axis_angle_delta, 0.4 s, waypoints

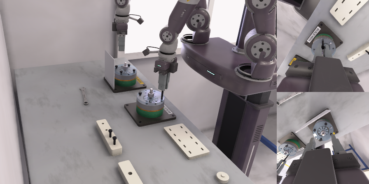R 348 -379 1053, 0 0 -100, -33 -94 0, 56. L 295 -35 993, 0 -1 -100, 87 50 0, 12. Base. Camera 844 872 1527, -38 -79 -47, -91 41 6

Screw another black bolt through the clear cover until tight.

right position: 0.1 0.0 -0.1; rotation: -0.11 -0.17 0.98 0.6
left position: 0.0 0.0 -1.0; rotation: 0.58 0.40 -0.71 0.9; gripper: 0.0
base: 0.0 0.0 0.0
